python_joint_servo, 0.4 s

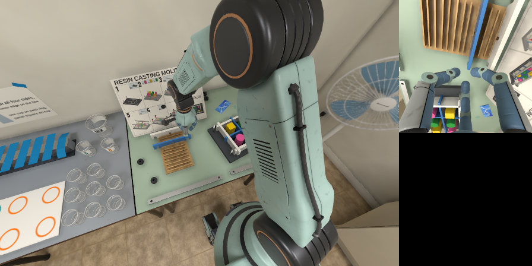R joints -13 26 109 -3 38 34, 442 108 915, 0 0 -100, 94 -33 0, 24, tips 0 -20 146, 17 10 147, -17 10 147. Torso joints 278. Base. Camera 38 187 1515, 51 -18 -84, -33 -94 0
arm.servo_j([-0.232, 0.452, 1.898, -0.049, 0.666, 0.602])
arm.gripper.move(0.024)
arm.move_thumb(0.000, -0.020, 0.146)
arm.move_index(0.017, 0.010, 0.147)
arm.move_middle(-0.017, 0.010, 0.147)
torso.move(0.278)
base.move(0.000, 0.000, 0.000)

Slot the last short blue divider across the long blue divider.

arm.servo_j([-0.367, 0.583, 1.767, -0.074, 0.667, 0.446])
